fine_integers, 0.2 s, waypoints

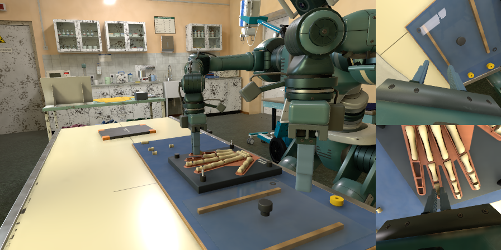R 490 -41 792, 0 1 -100, 17 99 1, 9. L 488 384 869, 0 0 -100, -72 -69 0, 46. Base. Camera 783 657 1034, -35 -91 -21, -93 37 -4
49031,-4080,79210,2607,31295,92,894,48794,38398,86859,28890,-12288,76,4628,0,0,0

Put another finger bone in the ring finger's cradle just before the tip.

49030,-4080,78810,2603,31296,97,635,48794,38400,86864,28889,-12287,78,4628,0,-1,0
